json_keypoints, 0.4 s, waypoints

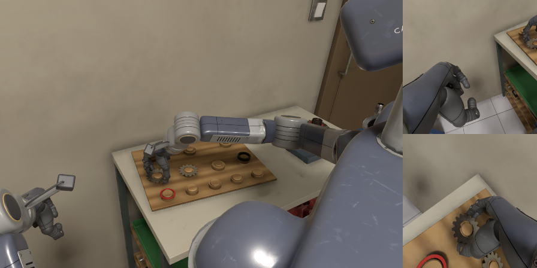R 601 -14 827, 0 0 -100, 100 6 0, 61, tips 15 10 124, 24 86 125, 7 86 125, -10 40 62, -21 40 56. L 502 303 912, 6 -33 -94, -98 15 -11, 11, tips 17 -28 107, 18 -65 108, 6 -44 74, -10 -40 66, -21 -39 60. Base. Camera -21 383 1405, 63 -58 -51, -66 -75 4
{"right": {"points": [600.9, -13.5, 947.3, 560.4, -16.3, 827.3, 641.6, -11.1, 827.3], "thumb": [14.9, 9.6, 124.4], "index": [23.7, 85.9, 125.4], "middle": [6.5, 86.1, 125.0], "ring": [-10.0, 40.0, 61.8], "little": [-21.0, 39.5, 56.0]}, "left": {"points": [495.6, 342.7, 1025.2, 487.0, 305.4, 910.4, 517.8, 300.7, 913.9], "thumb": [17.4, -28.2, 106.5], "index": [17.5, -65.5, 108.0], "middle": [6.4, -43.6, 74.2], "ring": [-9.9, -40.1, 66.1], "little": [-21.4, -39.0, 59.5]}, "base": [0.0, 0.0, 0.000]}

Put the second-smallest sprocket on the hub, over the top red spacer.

{"right": {"points": [601.4, -14.0, 950.8, 568.1, -16.4, 830.7, 634.8, -12.1, 830.8], "thumb": [15.4, 22.0, 123.5], "index": [23.5, 77.9, 125.3], "middle": [6.5, 78.7, 124.2], "ring": [-9.9, 40.9, 57.9], "little": [-20.9, 39.5, 53.8]}, "left": {"points": [495.7, 342.9, 1025.1, 487.0, 305.6, 910.3, 517.8, 300.9, 913.8], "thumb": [17.5, -28.0, 106.6], "index": [17.5, -65.8, 107.8], "middle": [6.4, -43.7, 74.3], "ring": [-9.9, -40.2, 66.0], "little": [-21.0, -39.0, 59.5]}, "base": [-0.1, 0.0, 0.000]}
